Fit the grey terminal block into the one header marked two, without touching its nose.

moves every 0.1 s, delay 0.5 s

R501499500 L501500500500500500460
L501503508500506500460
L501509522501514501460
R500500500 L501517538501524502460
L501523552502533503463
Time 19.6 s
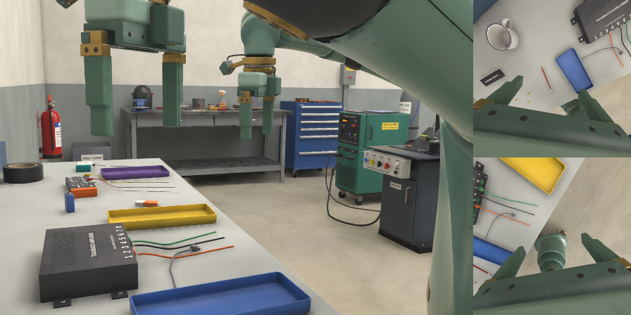C510 R511527479499600500542500591110e573478517 L475513367500600499541501591110e510482309

L502526560502538503500
L502527562503539502500
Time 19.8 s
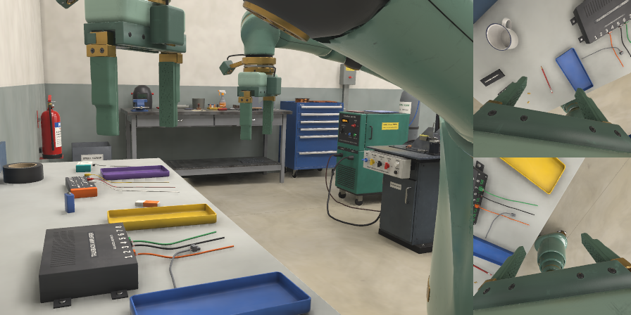C510 R511526479499600500542500591110e573478517 L475514368500600499544500590070e510482309

L503527561504539502500
L503528562504540502500
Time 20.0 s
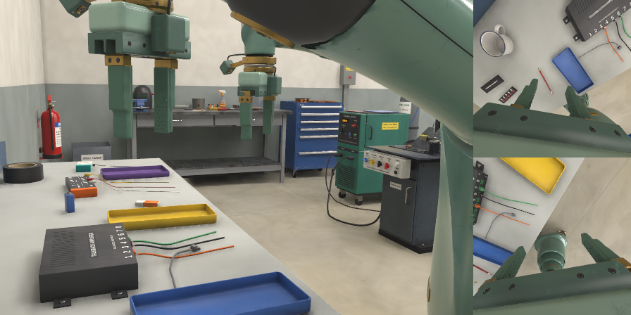C510 R511526479499600500542500591110e573478517 L475517375499600500558500582029e506484314

L503529561504539501500e485535550
L503530559504539500500
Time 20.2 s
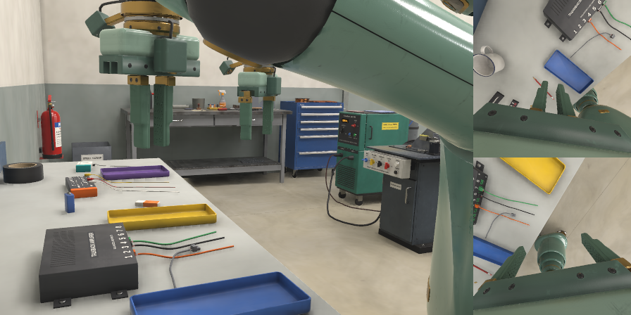C510 R511526479499600500542500591110e573478517 L475523388498600501578501563018e501487322

L503534557505540500500
L503536555505541500500
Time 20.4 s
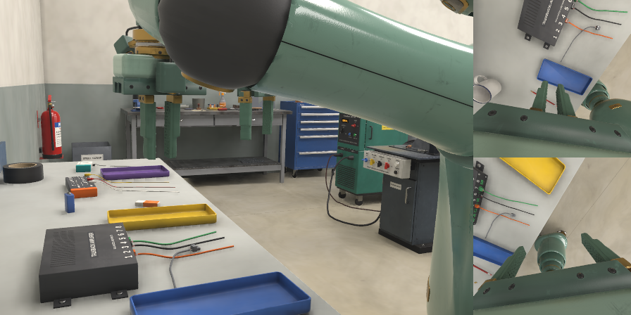C510 R511526479499600500542500591110e573478517 L475529400498600504592500539018e496492331

L504541550504541500500
L504546544504540500500
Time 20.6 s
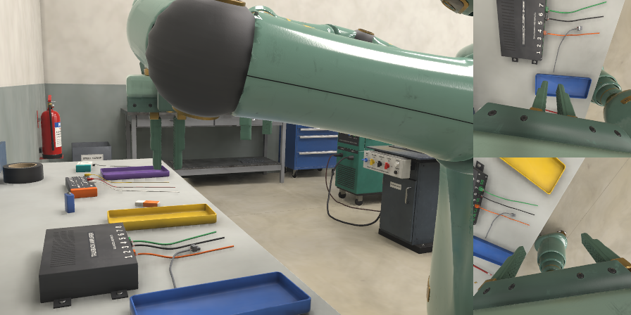C510 R511526479499600500542500591110e573478517 L476534413499600507599500511018e493498341

L503546534504536499500
L502544525503532499500
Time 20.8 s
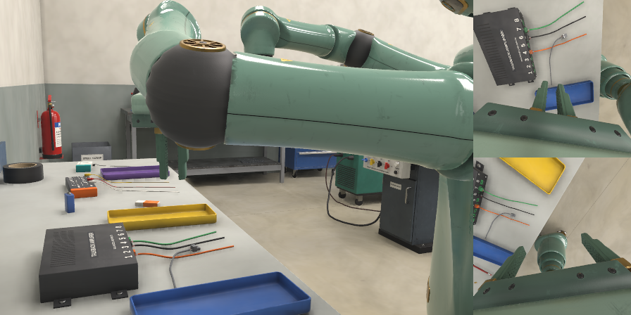C510 R511526479499600500542500591110e573478517 L476541425503600510598499482018e492506352

L502535517502524500500
L502522510501515500500
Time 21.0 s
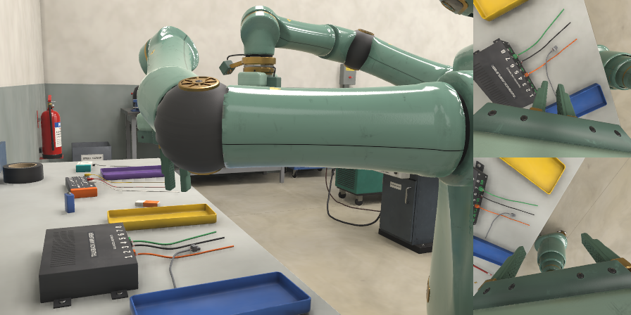C510 R511526479499600500542500591110e573478517 L477550436507599511589499454018e493514363

L501510504501507500500
L500503501501503501500
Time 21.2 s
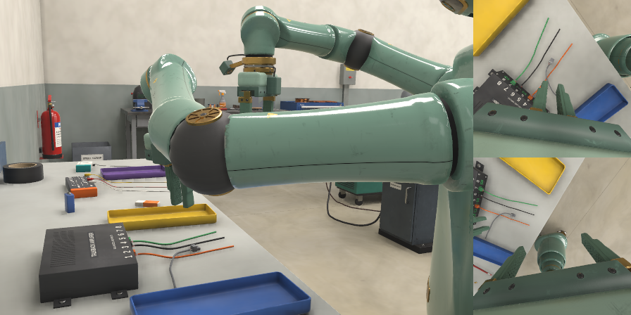C510 R511527479499600500542500591110e573478517 L477560443511599511573499432018e495522371

hold
hold
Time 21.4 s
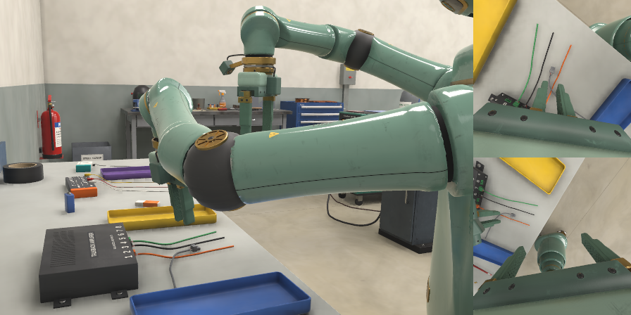C510 R511527479499600500542500591110e573478517 L478568447514599509559499419018e498527377

hold
hold
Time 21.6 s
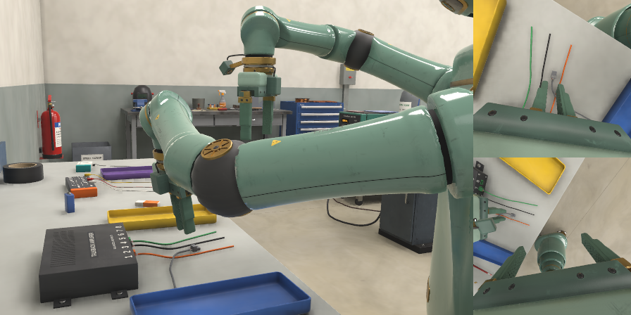C510 R511526479499600500542500591110e573478517 L478570449515598509554499416018e499528379

hold
L500499500
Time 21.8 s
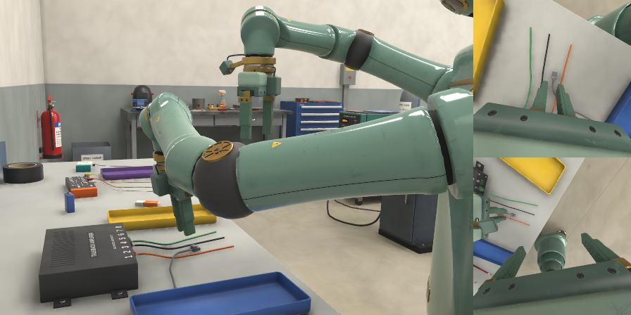C510 R511526479499600500542500591110e573478517 L478570449515598509553500415018e499528379

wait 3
L502503499500499500500
L503507500500498500500
L504511500500497500500
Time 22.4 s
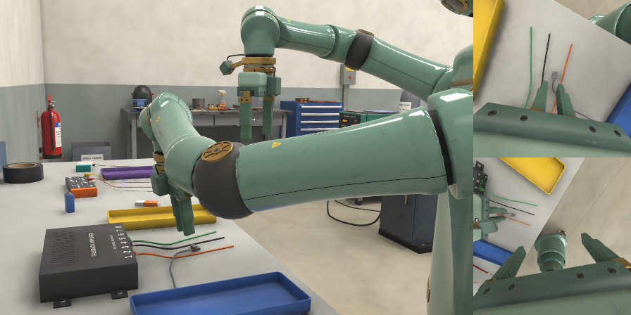C510 R511527479499600500542500591110e573478517 L478570449515598509553500415018e499528379

L505511500
L504509500500498500500
L503505500
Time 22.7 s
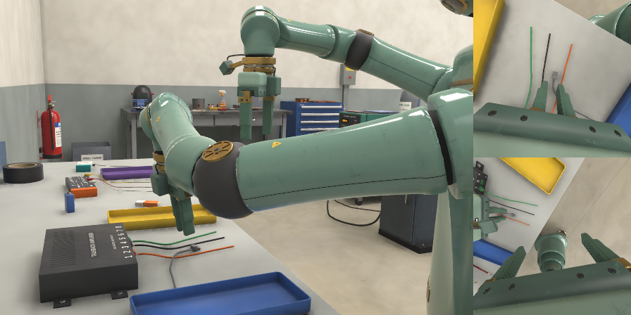C510 R511526479499600500542500591110e573478517 L478571449514598509554500416018e499529378

L501502500
hold
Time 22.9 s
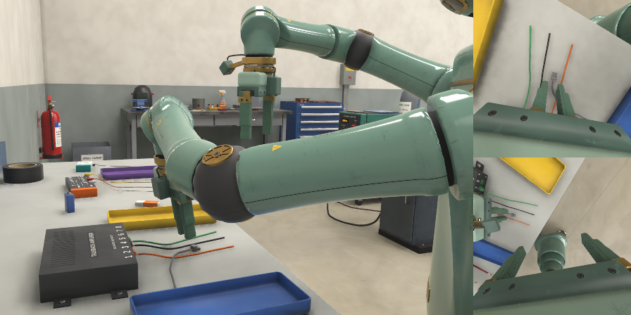C510 R511526479499600500542500591110e573478517 L479573449514598510556500417018e499530378

hold
hold
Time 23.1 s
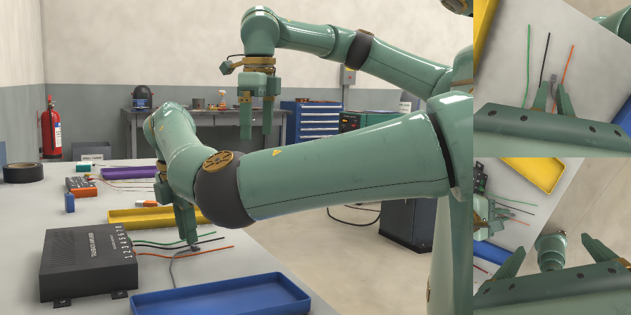C510 R511527479499600500542500591110e573478517 L479575449514598510557500418018e500532378

L501500500
L501502500
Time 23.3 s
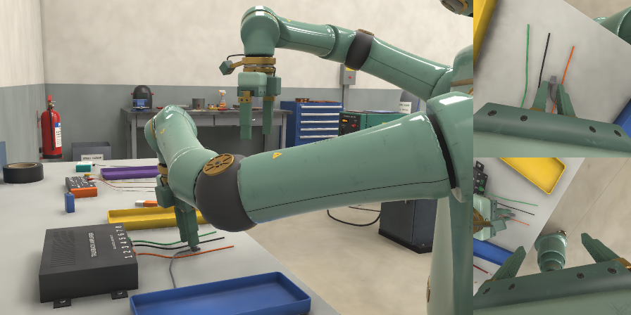C510 R511526479499600500542500591110e573478517 L480576449514598510557500418018e500532377

L501504500
L501505500
L501505500
L500504500
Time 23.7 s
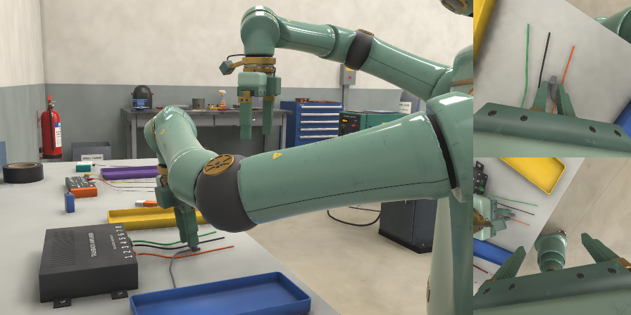C510 R511526479499600500542500591110e573478517 L480576449514598510557500418018e500532377

L500503500
L500503500
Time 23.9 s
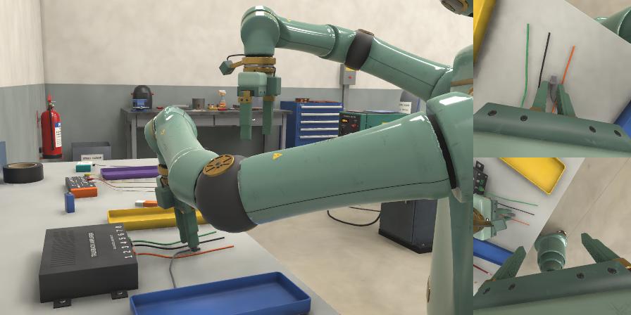C510 R511526479499600500542500591110e573478517 L480577449514598510557500418018e500533378

L501503500
L500499500
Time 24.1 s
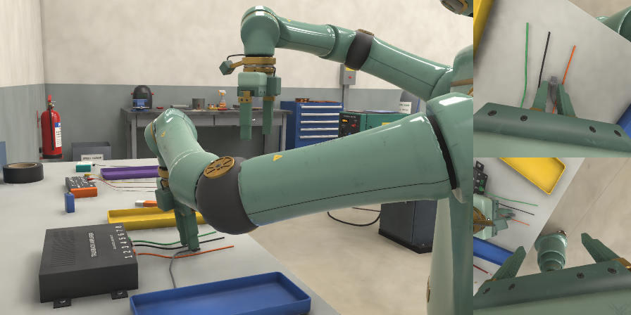C510 R511526479499600500542500591110e573478517 L480578449514598510557500418018e500533378

L500499500
hold
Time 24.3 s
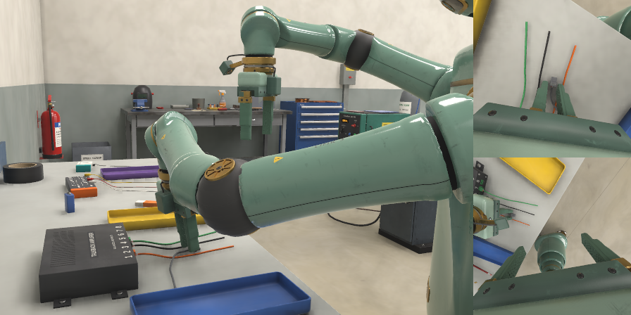C510 R511526479499600500542500591110e573478517 L480579449514598510557500418018e501534378

hold
hold
